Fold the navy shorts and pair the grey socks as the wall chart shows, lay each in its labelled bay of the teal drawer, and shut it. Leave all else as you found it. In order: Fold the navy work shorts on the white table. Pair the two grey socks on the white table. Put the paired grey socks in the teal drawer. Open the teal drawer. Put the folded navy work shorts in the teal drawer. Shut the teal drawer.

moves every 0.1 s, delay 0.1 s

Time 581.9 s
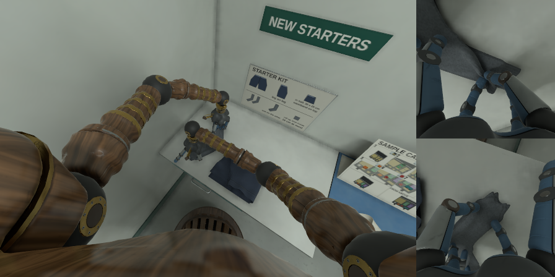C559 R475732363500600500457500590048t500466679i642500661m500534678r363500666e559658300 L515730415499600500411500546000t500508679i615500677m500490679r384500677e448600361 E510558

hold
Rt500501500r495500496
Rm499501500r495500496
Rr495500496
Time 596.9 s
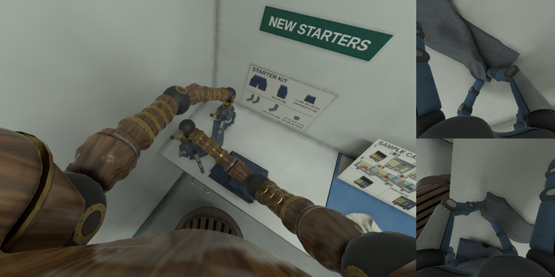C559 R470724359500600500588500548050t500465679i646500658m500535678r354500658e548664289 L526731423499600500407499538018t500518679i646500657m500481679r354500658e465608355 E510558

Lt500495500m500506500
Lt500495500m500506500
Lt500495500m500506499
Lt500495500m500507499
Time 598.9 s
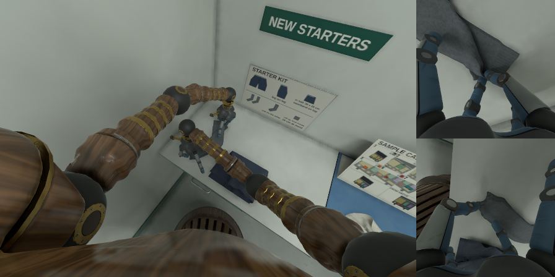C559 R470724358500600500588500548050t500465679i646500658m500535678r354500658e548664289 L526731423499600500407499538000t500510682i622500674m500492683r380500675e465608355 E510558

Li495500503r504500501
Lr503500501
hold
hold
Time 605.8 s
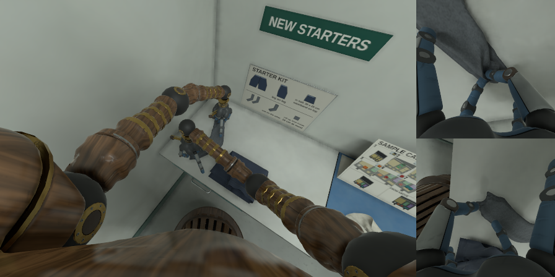C559 R470724358500600500588500548050t500465679i646500658m500535678r354500658e548664289 L520731428500600500400500507008t500518678i635500666m500490677r367500667e464609355 E510558

Lt500505500i507500495m500489501
hold
Lt500499500m500500501
hold
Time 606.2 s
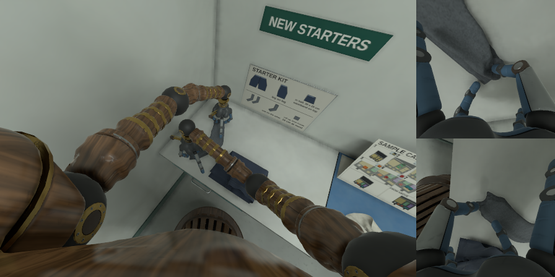C559 R470724358500600500588500548050t500465679i646500658m500535678r354500658e548664289 L520731428500600500400500507046t500532679i646500657m500467679r354500658e464609355 E510558

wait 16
L500495498
L500493498
L500490498500499500500
L499488498
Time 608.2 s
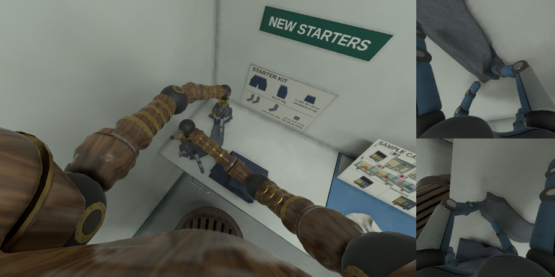C559 R470724358500600500588500548050t500465679i646500658m500535678r354500658e548664289 L520730428500600500400500507046t500532679i646500657m500467679r354500658e463608356 E510558

L499485499500499501500e502491503
L499484499500498501500e502490503
L500482500500495500500e499490503
L498482500499492500500
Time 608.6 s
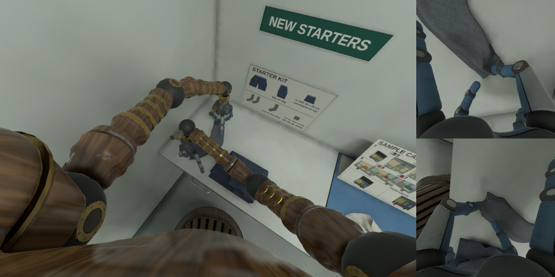C559 R470724358500600500588500548050t500465679i646500658m500535678r354500658e548664289 L519723429499600501400499504046t500532679i646500657m500467679r354500658e460602359 E510558

L497482500499488500500
L496484500500486500500
L496485501500486500500
L496487501500489500500
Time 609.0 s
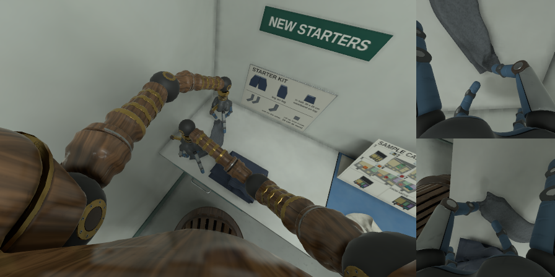C559 R470724358500600500588500548050t500465679i646500658m500535678r354500658e548664289 L518717429499600500401500488046t500532679i646500657m500467679r354500658e456597361 E510558

L498491500500492500500
L498493500500494500500
hold
hold
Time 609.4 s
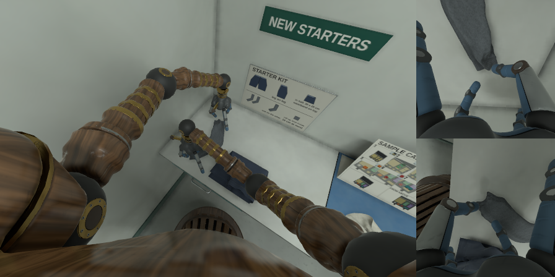C559 R470724358500600500588500548050t500465679i646500658m500535678r354500658e548664289 L517713430500600500404500474046t500532679i646500657m500467679r354500658e454594362 E510558

L501499498500500500500
hold
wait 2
R500500499 L499496499500498500500
R500501499 L499492499500495500500
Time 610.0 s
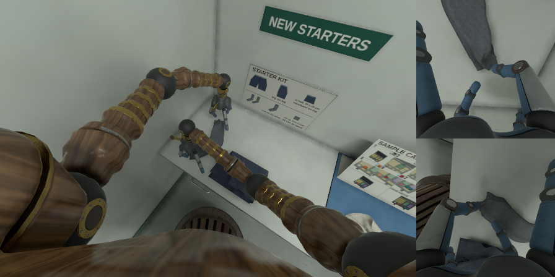C559 R470724358500600500588500548050t500465679i646500658m500535678r354500658e548664289 L517713430500600500404500473046t500532679i646500657m500467679r354500658e453594362 E510558

R500501500 L498489499500492500500
R500501500 L498487499500491500500e502492502
R500502500 L498483500500488500500
R500503500501500499500 L498479500500486500500
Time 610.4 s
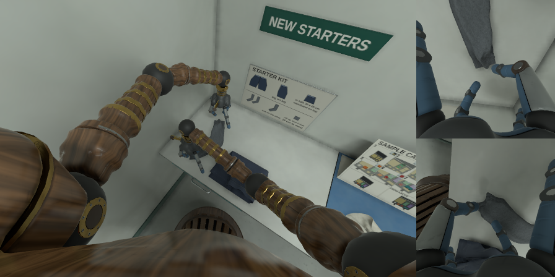C559 R470725359500600500588500548050t500465679i646500658m500535678r354500658e548664289 L516708431500600500408500461046t500532679i646500657m500467679r354500658e452590363 E510558

R499503500 L496479500500485500500
R499503499 L496479500500485500500
R500503500500501500500 L497480500500485500500
R500503500 L497479500500485500500
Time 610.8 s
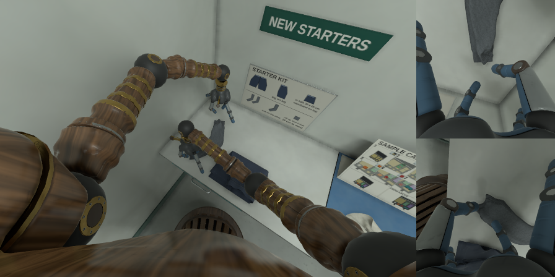C559 R469726359501600501588498548050t500465679i646500658m500535678r354500658e547664290 L514701431500600500418500443046t500532679i646500657m500467679r354500658e447583365 E510558

R500503500 L497479500499485500500e500488501
R500503500501500499500 L497479500499485500500
R500503500 L498480500500485500500
R500503500 L497480500500485501500
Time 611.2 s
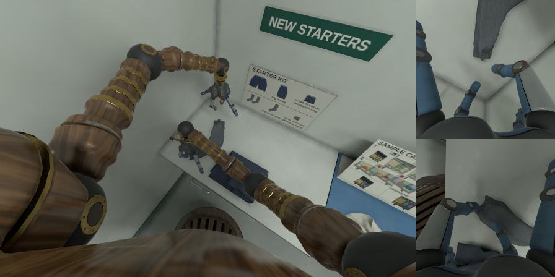C559 R469729360502600501588497547050t500465679i646500658m500535678r354500658e546663290 L512691432500600500436500423046t500532679i646500657m500467679r354500658e444577366 E510558

R500503500500501500500 L496479500500485501500
R500502500501501499500 L496479500500485500500
R500502500 L497480500500485500500
R500503500 L498479500500485500500e502490501
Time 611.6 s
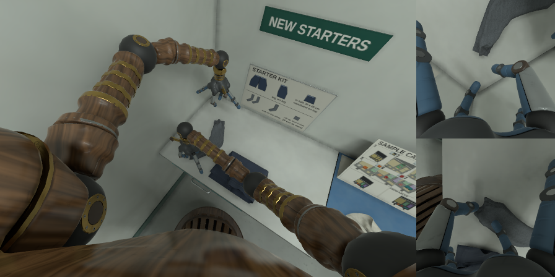C559 R469730360503600502589496546050t500465679i646500658m500535678r354500658e546663290 L510682433500600500456500410046t500532679i646500657m500467679r354500658e441570366 E510558

R500503500 L498479500500485500500e501489500
R500503500 L497480500500486500500e501489500
R499502500500501499500 L497483500499487500500
R499502500 L498485500500489500500
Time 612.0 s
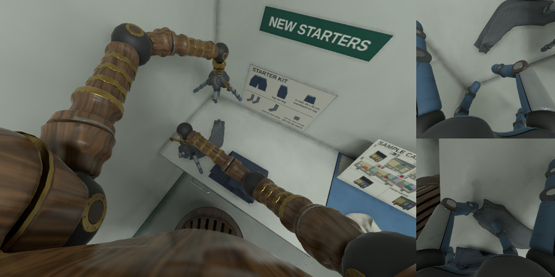C559 R468732361504600502589496546050t500465679i646500658m500535678r354500658e545663291 L509674434500600500478500403046t500532679i646500657m500467679r354500658e440563366 E510558

R500501500 L499489499500492500500
L499492499500495500500
R501500499 L500495498
hold
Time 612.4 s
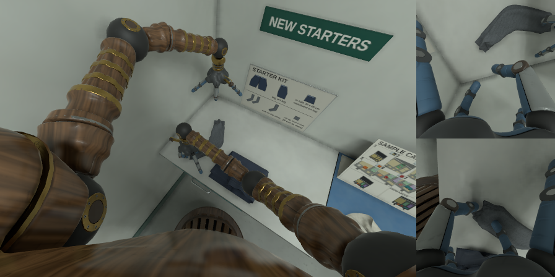C559 R468733361505600502589495546050t500465679i646500658m500535678r354500658e544662292 L508670434500600500489500401046t500532679i646500657m500467679r354500658e438560366 E510558

hold
Rm500500501 L501499499
hold
R501500499
R501501499
R501501499
R501502499
Rm501501500
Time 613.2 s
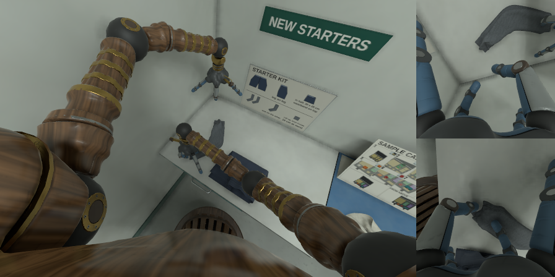C559 R468733361504600502589495546049t500465679i646500658m499534679r354500658e544662292 L508670434500600500489500401046t500532679i646500657m500467679r354500658e438560366 E510558

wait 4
R502501499501500500500m501501501
hold
hold
R501502499
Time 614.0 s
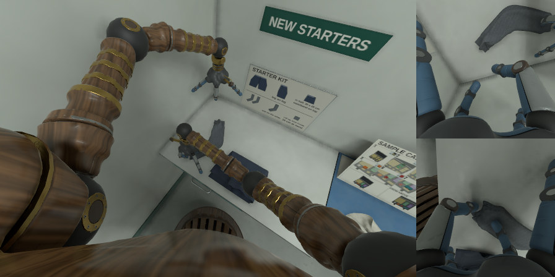C559 R468733361504600502589495546049t500465679i646500658m499534679r354500658e545663291 L508670434500600500489500401046t500532679i646500657m500467679r354500658e438560366 E510558

R502502499t500505500m501495500
R503501500
R504501500t500505500m501495500
R503501500t500505500m500495500
R503501500t500504500m500495500
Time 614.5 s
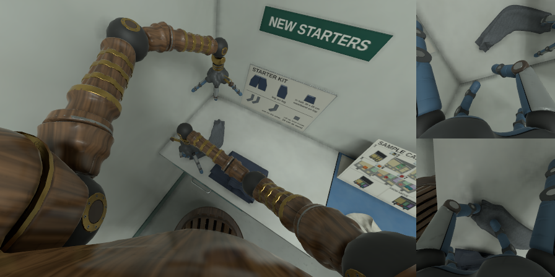C559 R469733362504600502589495546039t500471679i646500658m500529679r354500658e545663291 L508670434500600500489500401046t500532679i646500657m500467679r354500658e438560366 E510558

R504501500t500505500m500495500
R504501499t500505500m501495500
R503502499t500505500m501496500
R503502500t500505500m500496500
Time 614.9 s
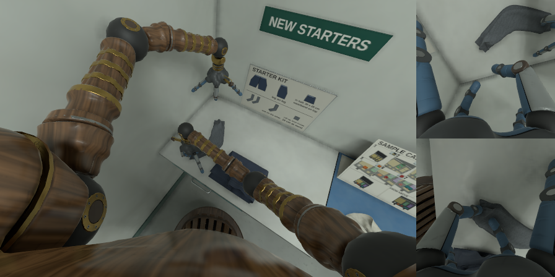C559 R470733362504600503589495546027t500477679i646500658m500523678r354500658e545663291 L508670434500600500489500401046t500532679i646500657m500467679r354500658e438560366 E510558

R503502500t500504500m500496500
R503502500t500505500m500496500
R503502499t500505500m501496501
R504502499t500505500
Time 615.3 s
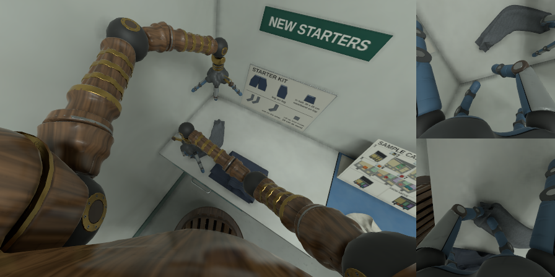C559 R471733363504600503589495546016t500483679i646500658m499519678r354500658e546663291 L508670434500600500489500401046t500532679i646500657m500467679r354500658e438560366 E510558

R504502500t500505500m501501501
R503502500t500505500
R503502500t500505500
R504502500t500505500
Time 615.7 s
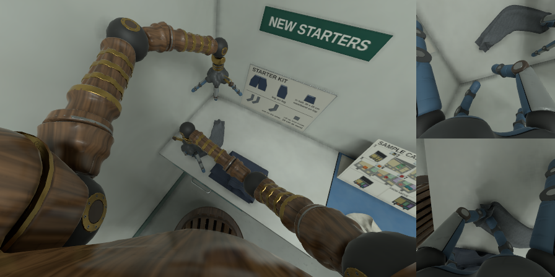C559 R472733364504600503589495546007t500489679i646500658m500516678r354500658e546663291 L508670434500600500489500401046t500532679i646500657m500467679r354500658e438560366 E510558

R505502500t500505500
Rt500506500
R503502500t500506500m500502501
Rt500512492i497500503m500484492r504500503
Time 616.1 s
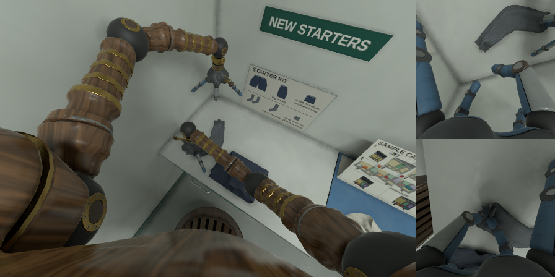C559 R473733364504600503589495546003t500495680i646500658m500517678r354500658e547663291 L508670434500600500489500401046t500532679i646500657m500467679r354500658e438560366 E510558

Rt500522483i493500506m500469480r507500506
R502503499t500529476i493500506m500460469r508500506
Rt500529477i492500506m500462470r508500506
Ri492500506m500462471r508500506
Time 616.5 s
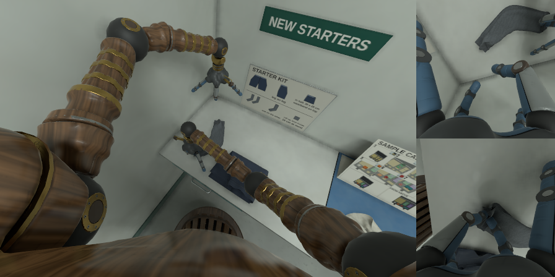C559 R473733364504600503589495546000t500496679i639500663m500515677r362500664e547663291 L508670434500600500489500401046t500532679i646500657m500467679r354500658e438560366 E510558

Ri492500506r508500505
Ri492500505r508500505
Ri492500505r508500505
R501499499i494500504r508500505
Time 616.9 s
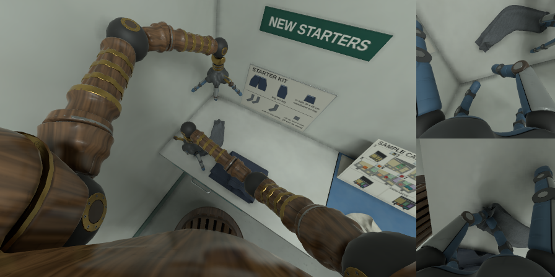C559 R473734364504600503589495546000t500496678i631500670m500515677r370500669e547663291 L508670434500600500489500401046t500532679i646500657m500467679r354500658e438560366 E510558

Ri493500504r509500505
R501499498499500501500i496500502r509500504
R502496498499500502500r507500503
R503492499499500502500i498500501
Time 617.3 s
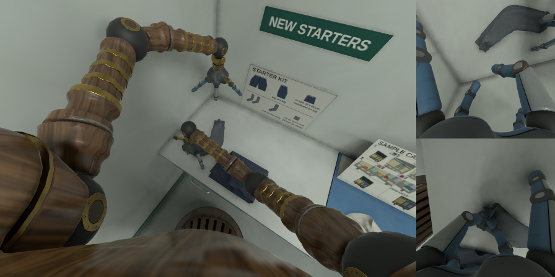C559 R474733364504600502589496546000t500496678i622500675m500515677r381500675e547663291 L508670434500600500489500401046t500532679i646500657m500467679r354500658e438560366 E510558

R504490500498500503500i497500501
R504488501498500504500
R505488501498500504500i497500501
R506488501498500504500i496500501
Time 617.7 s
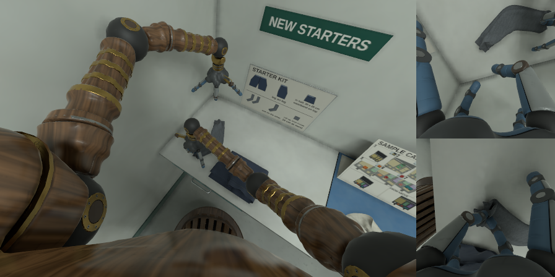C559 R475729364499600500589501546000t500496678i619500676m500515677r384500677e549664290 L508670434500600500489500401046t500532679i646500657m500467679r354500658e438560366 E510558

R506490501498500504500
R506491501498500504500
R506491502497500505500
R507491503497500506500
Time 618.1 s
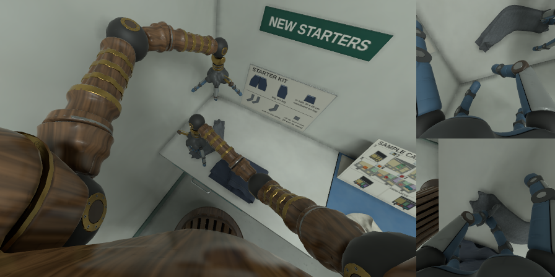C559 R477725365493600497589508546000t500496678i615500677m500515677r384500677e551664290 L508670434500600500489500401046t500532679i646500657m500467679r354500658e438560366 E510558

R507491502497500506500
R508492502497500506500
R509493503497500507500
R508493503496500507500
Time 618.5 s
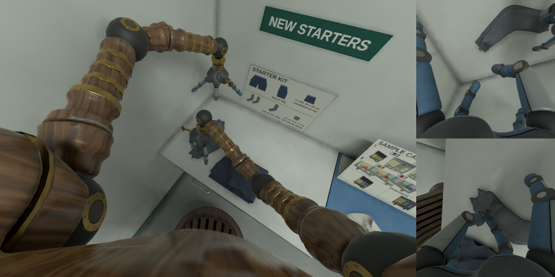C559 R480721367483598491587519545000t500495679i615500677m500514677r384500677e554664289 L508670434500600500489500401046t500532679i646500657m500467679r354500658e438560366 E510558

R508494503496500506500
R509495503497500506500
R509496503497500506500
R509497503497500507500
